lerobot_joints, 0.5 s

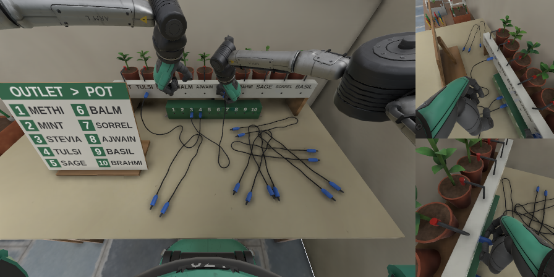R joints 104 13 -108 61 -101 76 -24, 674 -66 126, 43 39 -81, -1 -90 -43, 1, tips 15 36 105, 18 58 108, 6 45 63, -10 43 56, -22 42 51. L joints 121 31 -106 98 -96 85 -13, 569 85 243, 45 -41 -79, -5 -90 44, 14, tips 17 -27 106, 18 -67 107, 6 -43 74, -10 -40 66, -22 -39 59. Torso joints 241. Base. Head 0 43. Camera 134 -1 489, 64 0 -77, 0 -100 0
{"right_j1.pos": 103.7, "right_j2.pos": 12.6, "right_j3.pos": -108.2, "right_j4.pos": 61.5, "right_j5.pos": -101.1, "right_j6.pos": 75.8, "right_j7.pos": -24.2, "right_grip.pos": 1, "right_thumb_x.pos": 15.3, "right_thumb_y.pos": 36.3, "right_thumb_z.pos": 104.8, "right_index_x.pos": 18.2, "right_index_y.pos": 58.4, "right_index_z.pos": 108.1, "right_middle_x.pos": 6.4, "right_middle_y.pos": 45.4, "right_middle_z.pos": 63.2, "right_ring_x.pos": -10.1, "right_ring_y.pos": 43.5, "right_ring_z.pos": 56.0, "right_little_x.pos": -21.9, "right_little_y.pos": 41.8, "right_little_z.pos": 51.0, "left_j1.pos": 121.4, "left_j2.pos": 31.4, "left_j3.pos": -106.3, "left_j4.pos": 98.2, "left_j5.pos": -96.4, "left_j6.pos": 85.3, "left_j7.pos": -13.2, "left_grip.pos": 14, "left_thumb_x.pos": 17.0, "left_thumb_y.pos": -26.7, "left_thumb_z.pos": 106.2, "left_index_x.pos": 17.5, "left_index_y.pos": -67.4, "left_index_z.pos": 107.5, "left_middle_x.pos": 6.4, "left_middle_y.pos": -43.5, "left_middle_z.pos": 74.2, "left_ring_x.pos": -10.1, "left_ring_y.pos": -40.0, "left_ring_z.pos": 66.0, "left_little_x.pos": -21.6, "left_little_y.pos": -39.4, "left_little_z.pos": 59.3, "t1.pos": 241.2, "forward.pos": 0.0, "left.pos": 0.0, "turn_left.pos": 0.0, "pan.pos": 0.1, "tilt.pos": 42.9}

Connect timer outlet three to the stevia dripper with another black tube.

{"right_j1.pos": 104.4, "right_j2.pos": 14.5, "right_j3.pos": -108.3, "right_j4.pos": 65.2, "right_j5.pos": -101.7, "right_j6.pos": 75.7, "right_j7.pos": -22.6, "right_grip.pos": 0, "right_thumb_x.pos": 20.6, "right_thumb_y.pos": 55.2, "right_thumb_z.pos": 93.5, "right_index_x.pos": 23.4, "right_index_y.pos": 36.0, "right_index_z.pos": 92.2, "right_middle_x.pos": 6.4, "right_middle_y.pos": 45.3, "right_middle_z.pos": 63.3, "right_ring_x.pos": -10.2, "right_ring_y.pos": 43.5, "right_ring_z.pos": 55.8, "right_little_x.pos": -21.4, "right_little_y.pos": 41.8, "right_little_z.pos": 51.2, "left_j1.pos": 121.5, "left_j2.pos": 31.5, "left_j3.pos": -106.3, "left_j4.pos": 98.4, "left_j5.pos": -96.4, "left_j6.pos": 85.3, "left_j7.pos": -13.1, "left_grip.pos": 14, "left_thumb_x.pos": 17.0, "left_thumb_y.pos": -26.5, "left_thumb_z.pos": 106.0, "left_index_x.pos": 17.5, "left_index_y.pos": -67.2, "left_index_z.pos": 107.4, "left_middle_x.pos": 6.3, "left_middle_y.pos": -43.7, "left_middle_z.pos": 73.7, "left_ring_x.pos": -10.2, "left_ring_y.pos": -39.9, "left_ring_z.pos": 65.9, "left_little_x.pos": -21.2, "left_little_y.pos": -39.4, "left_little_z.pos": 59.1, "t1.pos": 241.3, "forward.pos": 0.6, "left.pos": 0.1, "turn_left.pos": 0.1, "pan.pos": 0.0, "tilt.pos": 42.9}
